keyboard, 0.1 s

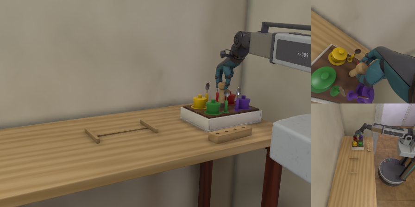R 292 307 1447, -1 100 -1, -35 1 94, 29, tips 14 25 122, 25 70 123, 6 70 123, -8 28 66, -17 31 57. Base. Camera 464, 0 26 97, 100 -2 0

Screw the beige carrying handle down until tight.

> d1 e11 x15 thumb 0 -1 1 index 0 1 1 ring 0 0 -2
